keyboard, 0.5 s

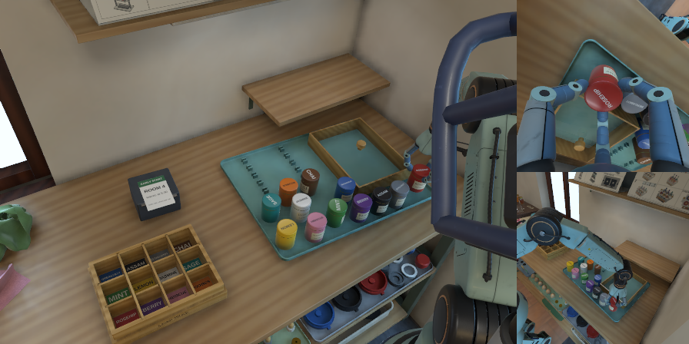R 532 866 899, 0 100 1, -83 0 -57, 46, tips 0 -31 146, 28 16 146, -27 15 146. Base. Camera 974, 4 71 71, 100 -5 0

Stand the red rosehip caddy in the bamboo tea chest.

> a61 r55 s35 x15
